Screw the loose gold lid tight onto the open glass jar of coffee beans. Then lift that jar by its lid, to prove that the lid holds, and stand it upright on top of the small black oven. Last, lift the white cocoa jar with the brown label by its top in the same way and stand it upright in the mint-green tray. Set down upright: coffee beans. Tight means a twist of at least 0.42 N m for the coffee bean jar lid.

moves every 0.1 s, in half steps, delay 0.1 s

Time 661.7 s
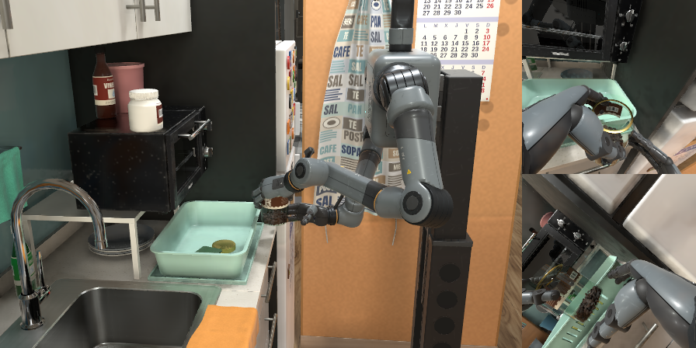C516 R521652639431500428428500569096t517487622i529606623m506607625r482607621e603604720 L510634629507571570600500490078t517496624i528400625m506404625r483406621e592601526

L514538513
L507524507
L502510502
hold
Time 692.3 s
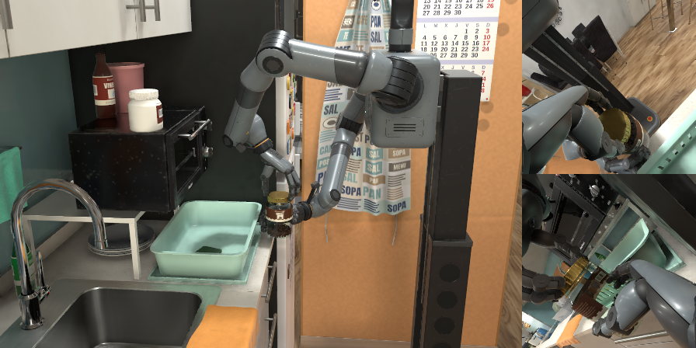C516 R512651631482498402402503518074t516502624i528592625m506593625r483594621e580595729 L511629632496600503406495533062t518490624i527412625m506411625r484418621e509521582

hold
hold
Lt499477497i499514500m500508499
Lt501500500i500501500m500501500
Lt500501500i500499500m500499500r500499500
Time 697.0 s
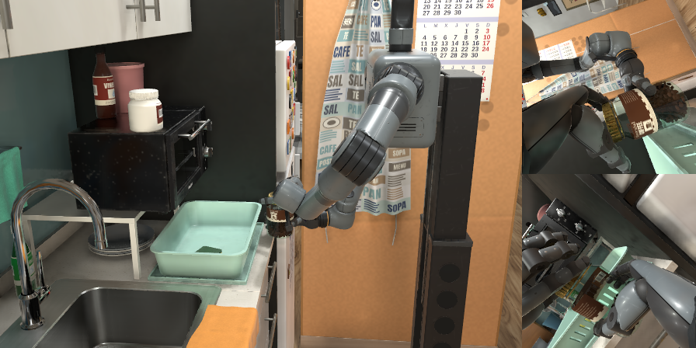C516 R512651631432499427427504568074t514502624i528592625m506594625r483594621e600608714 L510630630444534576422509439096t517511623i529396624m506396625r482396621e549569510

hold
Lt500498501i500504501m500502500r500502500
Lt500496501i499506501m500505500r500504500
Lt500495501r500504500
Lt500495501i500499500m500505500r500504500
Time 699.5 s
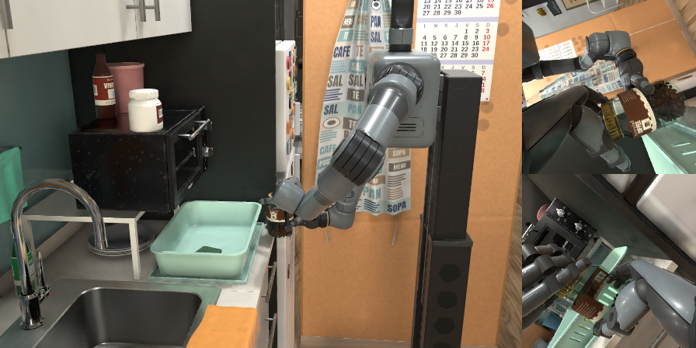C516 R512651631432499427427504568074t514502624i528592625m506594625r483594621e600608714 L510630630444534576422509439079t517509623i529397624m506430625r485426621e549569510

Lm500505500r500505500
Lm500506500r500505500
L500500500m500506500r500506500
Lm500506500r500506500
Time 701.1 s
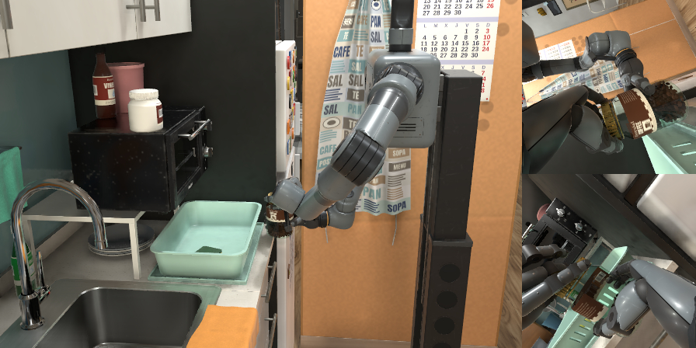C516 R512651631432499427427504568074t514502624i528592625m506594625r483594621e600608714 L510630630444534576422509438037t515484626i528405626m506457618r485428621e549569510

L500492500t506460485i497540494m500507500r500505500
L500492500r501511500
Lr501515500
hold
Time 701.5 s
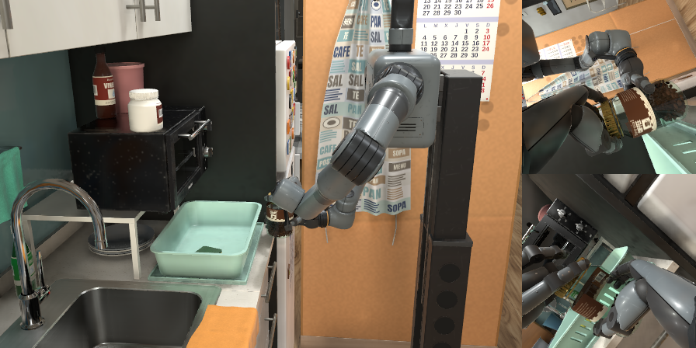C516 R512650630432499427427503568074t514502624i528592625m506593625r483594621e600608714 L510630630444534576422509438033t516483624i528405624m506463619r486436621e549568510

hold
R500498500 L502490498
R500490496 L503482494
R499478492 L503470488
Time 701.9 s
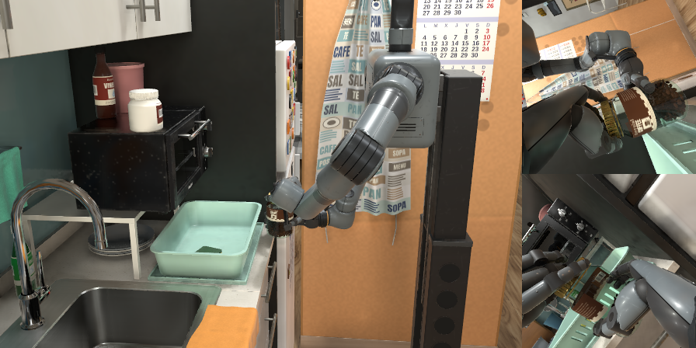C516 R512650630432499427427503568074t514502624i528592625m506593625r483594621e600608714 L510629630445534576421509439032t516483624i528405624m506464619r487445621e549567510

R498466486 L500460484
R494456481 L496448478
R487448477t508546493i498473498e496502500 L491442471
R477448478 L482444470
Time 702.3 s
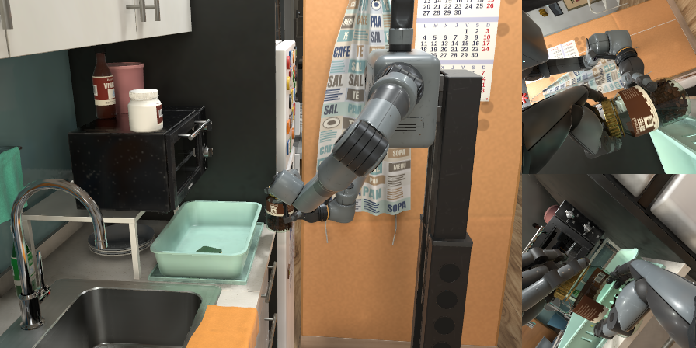C516 R511641626432499426426503568074t511501623i528591625m506593625r483595620e600608714 L509620626445534576421509439029t514481623i528408624m506464618r487445621e550558506

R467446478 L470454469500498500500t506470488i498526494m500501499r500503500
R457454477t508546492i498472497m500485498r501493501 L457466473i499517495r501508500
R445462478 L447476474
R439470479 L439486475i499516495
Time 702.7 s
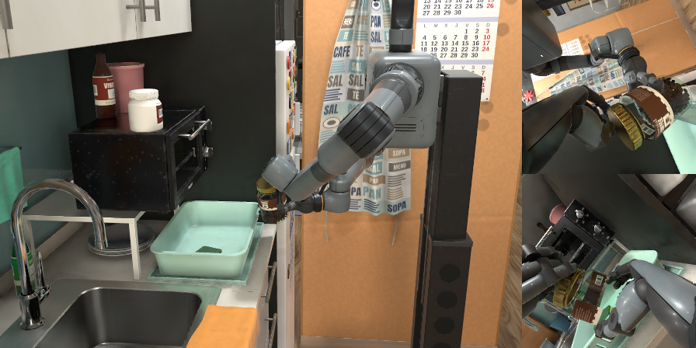C516 R504633621432500427427503568073t510502623i528591625m506592625r483593621e596609711 L502609621444533576421509439000t518454617i525434623m506460621r487450621e550551505

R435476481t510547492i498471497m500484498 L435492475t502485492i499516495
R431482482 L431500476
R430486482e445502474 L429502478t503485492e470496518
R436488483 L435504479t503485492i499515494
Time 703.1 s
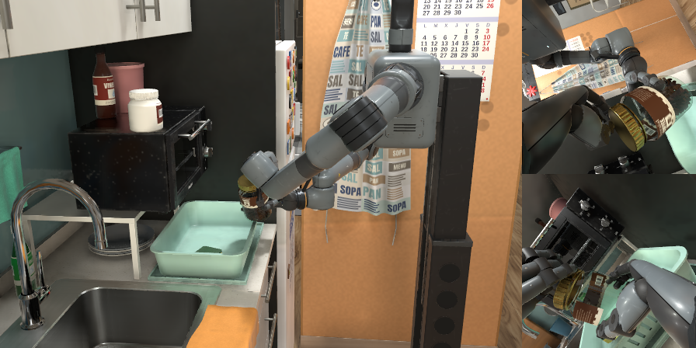C516 R490630616432500427427504568073t509502623i528590625m506592624r483593621e586611705 L488606616444533576421509439000t518453617i525436623m506460621r487453621e545549507

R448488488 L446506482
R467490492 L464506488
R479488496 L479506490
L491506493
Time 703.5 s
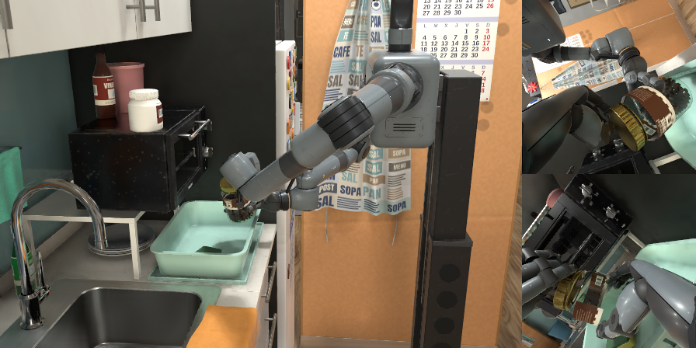C516 R480630614432500427427504568073t509502623i528591625m506592624r483593621e580611701 L478606613445533576421509439000t518453617i525437623m506460621r487453621e541550509

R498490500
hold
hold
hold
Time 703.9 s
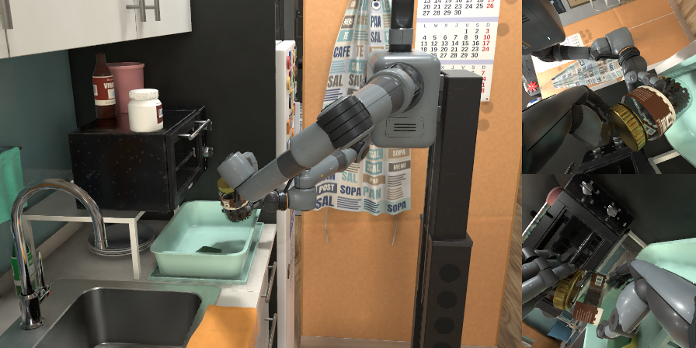C516 R479630614432500427427504568073t508502623i528591625m506592624r483593621e580611701 L477606613444533576421509439000t518453617i525437623m506460621r487453621e541550509

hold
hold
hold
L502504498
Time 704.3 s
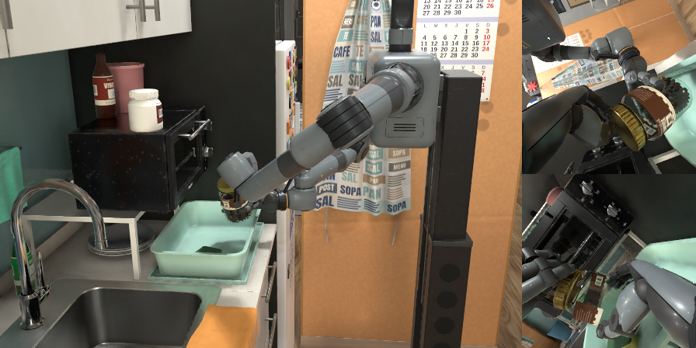C516 R479630614432500427427504568073t508502623i528591625m506592624r483593621e580611701 L477606613444533576421509439000t518453617i525437623m506460621r487453621e541550509

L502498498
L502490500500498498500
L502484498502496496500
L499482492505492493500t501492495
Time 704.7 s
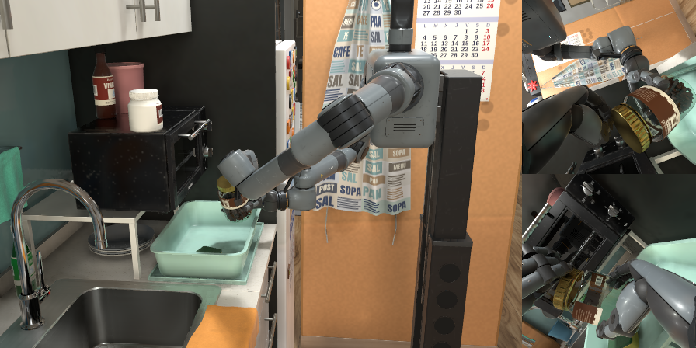C516 R479629613432500427427503568073t509502623i528591625m506592624r483592621e579611701 L478603613444533576422510438000t520447614i525442621m506461620r487453621e542549509

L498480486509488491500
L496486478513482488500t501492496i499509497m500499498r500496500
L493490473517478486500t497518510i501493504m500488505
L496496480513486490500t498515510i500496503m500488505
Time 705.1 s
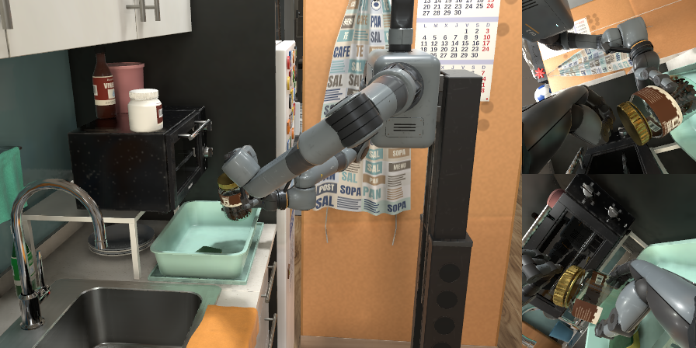C516 R479629614432499427427504568073t511502623i528591625m506592624r483592621e580611701 L476600609437532571432523430000t519448615i525440623m506459620r487450621e547548506

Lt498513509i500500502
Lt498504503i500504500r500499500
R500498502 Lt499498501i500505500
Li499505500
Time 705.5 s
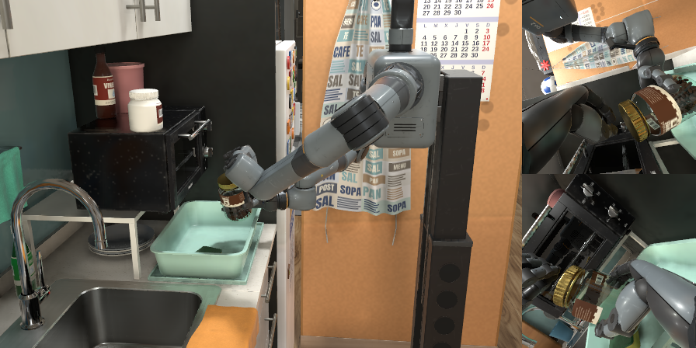C516 R479629614432499427427504568073t511502623i528591625m506592624r483592621e580611701 L476600608436531571434525429000t517459624i525441625m506449624r487449621e548549506

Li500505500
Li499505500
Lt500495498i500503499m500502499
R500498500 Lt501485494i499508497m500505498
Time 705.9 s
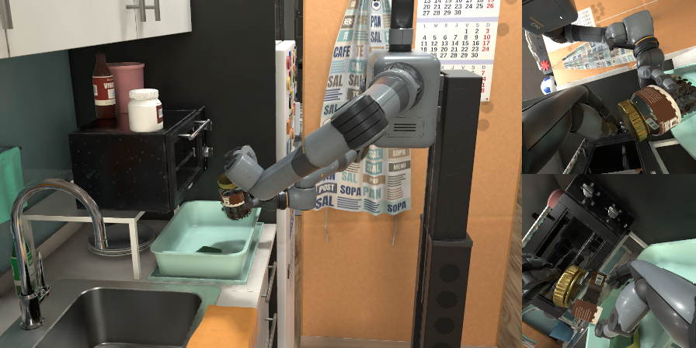C516 R479629614432499427427504568073t511502623i528591625m506592624r483592621e580611701 L476600608436531571434525429000t517457624i524446625m506449625r487448621e548549506

Lm500504498
Lt501495498i501496501m500506496r500502499
Lt500518504i502481504m500513480r501511489
Lt498538503i503465503m500512462r501517468
Lt498547499i504461499m500505460r500510454
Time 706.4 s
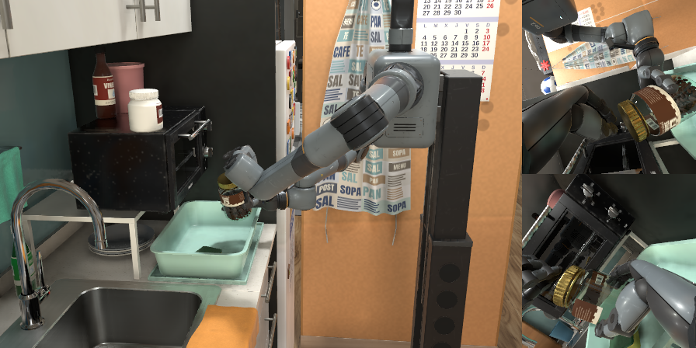C516 R479628614432499427427504568073t511502623i528591625m506592624r483592621e580611701 L476600608436531571434525429011t517472627i526426629m506462603r488461606e548549506

Lt500538496i503473496m500495473r499501463
Lt501525495i502483495m500495488
Lm500497495
Lr500498497
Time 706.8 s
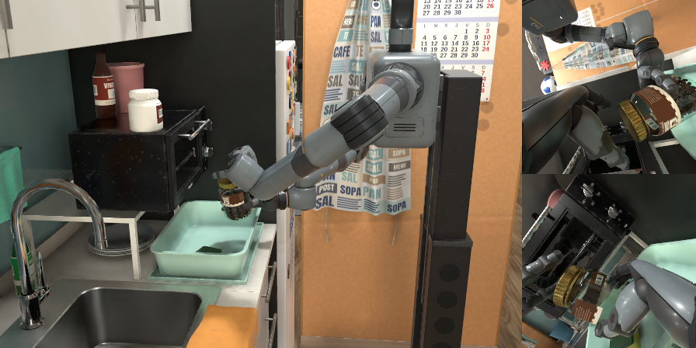C516 R479628614432499427427504568073t511502623i528591625m506592624r483592621e580611701 L476600608436531571434525429066t517511622i528400626m506457576r487462570e548549506

Lr500498497
hold
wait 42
L500500498502498498500
L500502498504494496500
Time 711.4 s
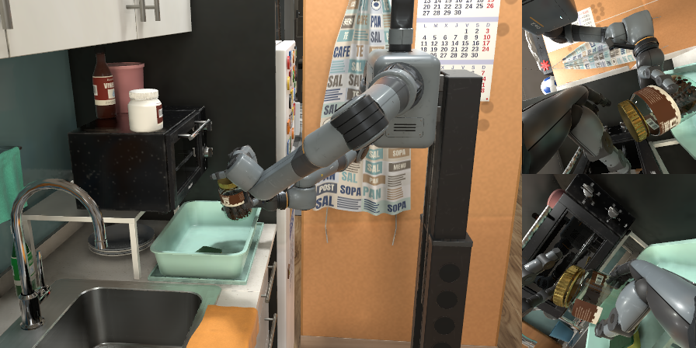C516 R479628614432499427427504568073t511502623i528591625m506592624r483592621e580611701 L476600608436531570434526429069t517513622i529399625m506456575r487460567e548549506

L502504496507490493500
L502506496511484491500
L502508496515480488500
L500508496517480488500
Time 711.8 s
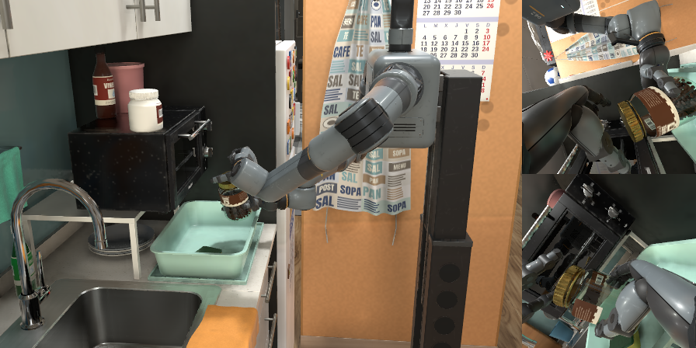C516 R479628614432499427427504568073t511502623i528591625m506592624r483592621e580611701 L476602607431530566445536425069t517513622i529398625m506456575r487460567e551552504

L500510496513482488500
L502514498509484491500
L504518502507488493500
L505522506
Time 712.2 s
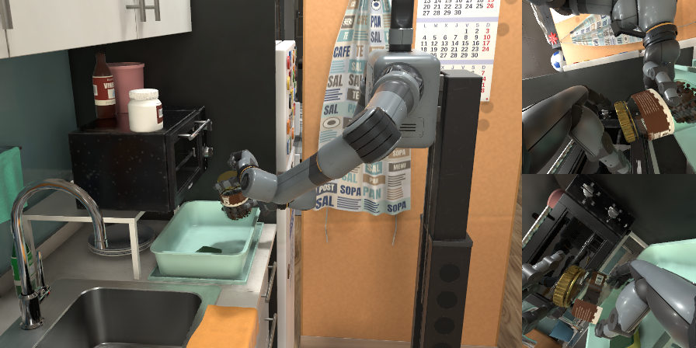C516 R479628614432499427427504568073t511502623i528591625m506592624r483592621e580611701 L476605606426530560456546423069t517513622i529398625m506456575r487460567e554556504

L505520506502498498500
L503518506
L503514506
L502508504
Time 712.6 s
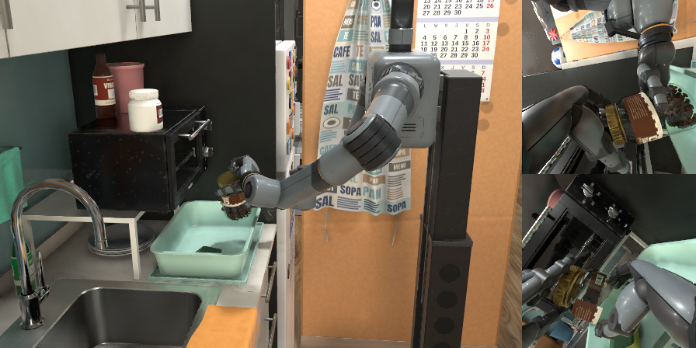C516 R479628614432499427427504568073t511502623i528591625m506592624r483592621e580611701 L476609607426531560458547423069t517513622i529398625m506456575r487460567e554560505

L502504500
hold
hold
hold
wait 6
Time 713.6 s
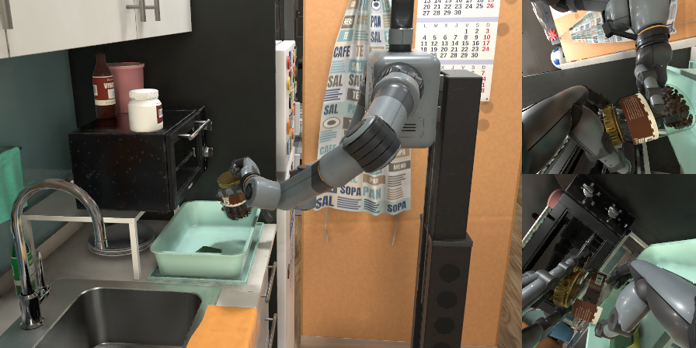C516 R479628614432499427427504568073t511502623i528591625m506592624r483592621e580611701 L476609607426531560458547423070t517513622i529397625m506456575r487460567e554560505

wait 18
L500498502
L500496502
hold
L500498500
L500498500t500490502i500502501
Lt500488502i499504501
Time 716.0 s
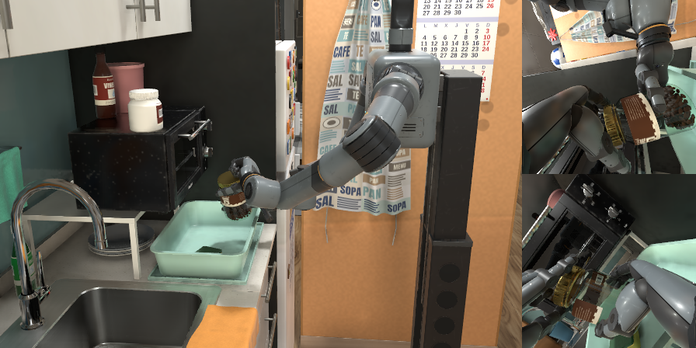C516 R479628614432499427427504568073t511502623i528591625m506592624r483592621e580611701 L476609608426531560458547423069t517512622i529397625m506456575r487460567e554560505

Li500504500
Lt500494501i500504500
Lt500495500i500503500
Li500504500
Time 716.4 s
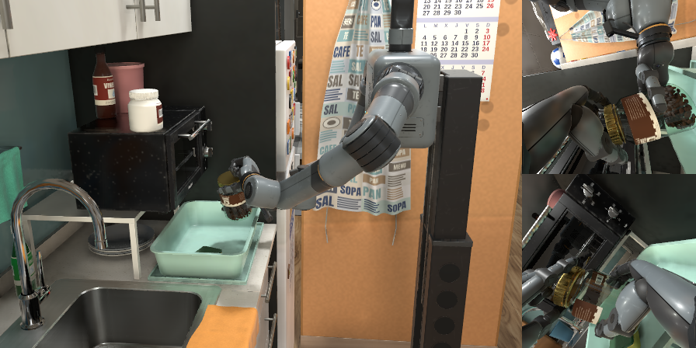C516 R479628614432499427427504568073t511502623i528591625m506592624r483592621e580611701 L476609608426531560458547423051t517498624i528405625m506456575r487460567e554560505

Lt500497500i500504500
Lt500496500i500503500
Lt500496500i500504500
hold
Lt500497500i500504500
Lt500497500i500498500
Lt500501500i500499500
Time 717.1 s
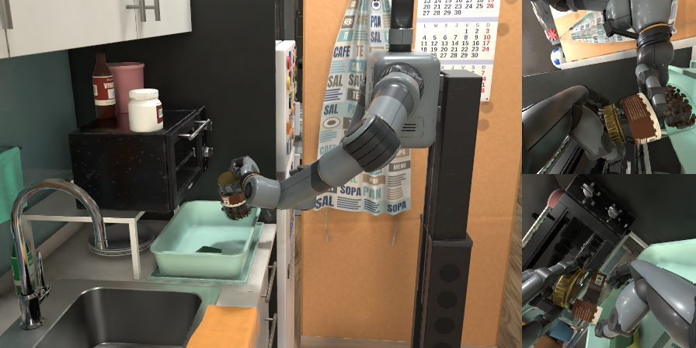C516 R479628614432499427427504568073t511502623i528591625m506592624r483592621e580611701 L476609608426531560458547423044t517493624i528409625m506456575r487460567e554560505

Lt501486500i499516500m500500498r500500499
Lt502469496i498533497m500500497r500500497
Lt503457490i496543491m500500497
Lm500500497r500500497
L500494498500500502500t505458489i497543490m500500497r500500497
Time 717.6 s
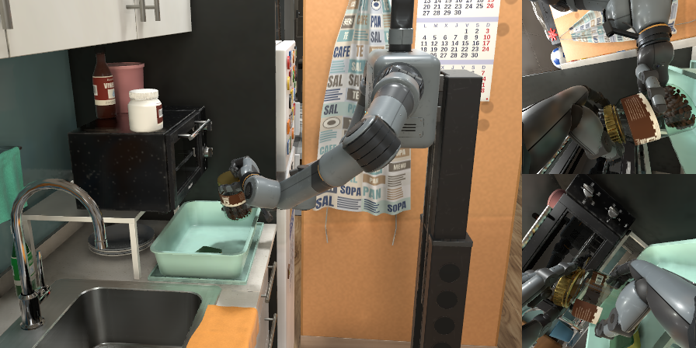C516 R479628614432499427427504568073t511502623i528591625m506592624r483592621e580611701 L476609608426531559458547423040t515490624i527411625m506456572r487460564e554560505

L500490498m500500497r500500497
L500492498m500500497r500500497
hold
Lm500500497r500499497
